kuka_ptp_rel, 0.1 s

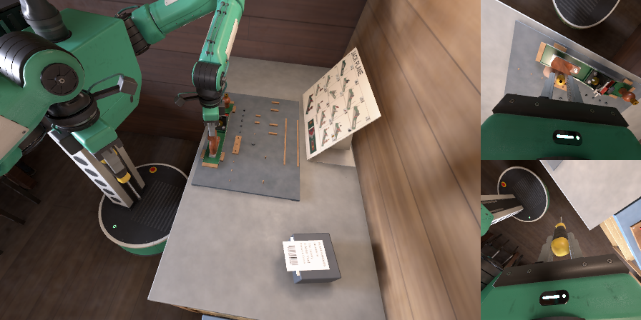R joints 117 60 -78 127 -56 108 5, 376 -256 335, 0 1 -100, 94 -35 -1, 28. L joints 116 27 -113 120 107 -70 109, 452 67 141, -1 0 -100, -42 91 0, 25. Torso joints 614. Base. Camera 694 -435 716, -15 57 -81, 95 31 4

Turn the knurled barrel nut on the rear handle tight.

R: GRIP(0.2)
L: PTP_REL {A1 -0.03, A2 -0.01, A3 0.02, A4 -0.09, A5 0.05, A6 -0.09, A7 -0.21}
L: GRIP(0.0)
